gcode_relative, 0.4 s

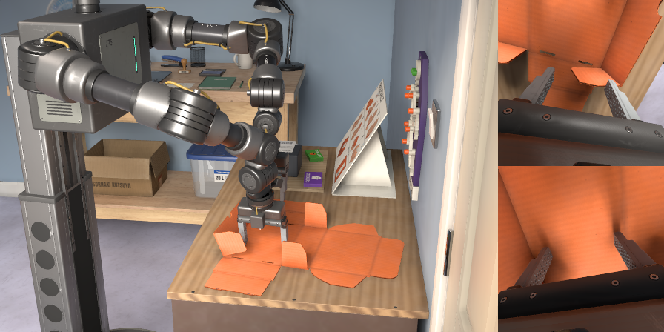R 528 -84 16, 1 21 -98, 100 -3 0, 96. L 498 64 83, -2 0 -100, -100 1 2, 78. Base. Camera 902 -1485 785, -26 90 -36, 96 27 -2

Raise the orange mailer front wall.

T1 G91 G1 X0.0 Y0.0 Z0.0 A0.0 B0.0 C0.0 S95.9
T2 G91 G1 X17.9 Y0.0 Z-5.2 A0.0 B0.0 C0.0 S77.8
